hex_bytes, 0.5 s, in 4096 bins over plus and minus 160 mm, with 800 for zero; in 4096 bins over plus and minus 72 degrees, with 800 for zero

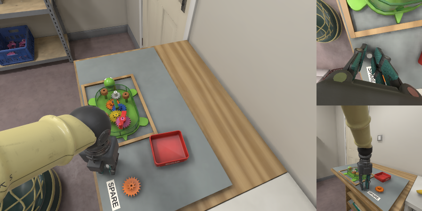R -117 558 176, 0 100 0, 100 0 -9, 23. Camera 594, 5 81 58, 100 -6 0

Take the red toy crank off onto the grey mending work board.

97A83047A7FF8017FEBBF
